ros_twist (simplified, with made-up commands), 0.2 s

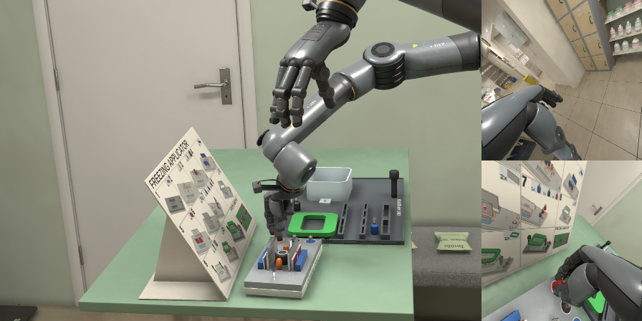R 650 -148 59, 2 -2 -100, 25 -97 3, 8, tips 16 35 123, 24 57 124, 6 61 123, -14 43 57. L 603 337 462, 0 0 -100, -71 -70 0, 96, tips 17 13 122, 29 -106 123, 6 -107 125, -18 -107 121. Camera 682 1517 748, 2 -96 -29, -100 0 -7

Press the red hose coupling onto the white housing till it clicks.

right_twist: {linear: {x: 0.004, y: -0.003, z: -0.008}, angular: {x: 0.00, y: 0.00, z: 0.00}}
right_gripper: {position: 0.000}
right_thumb: {thumb_x: -0.021, thumb_y: -0.131, thumb_z: 0.065}
right_index: {index_x: 0.005, index_y: 0.070, index_z: 0.030}
right_middle: {middle_x: 0.000, middle_y: 0.064, middle_z: 0.030}
right_ring: {ring_x: 0.000, ring_y: 0.000, ring_z: 0.000}
left_twist: {linear: {x: 0.000, y: 0.000, z: 0.000}, angular: {x: 0.00, y: 0.00, z: 0.00}}
left_gripper: {position: 0.096}
left_thumb: {thumb_x: 0.000, thumb_y: 0.000, thumb_z: 0.000}
left_index: {index_x: 0.000, index_y: 0.000, index_z: 0.000}
left_middle: {middle_x: 0.000, middle_y: 0.000, middle_z: 0.000}
left_ring: {ring_x: 0.000, ring_y: 0.000, ring_z: 0.000}
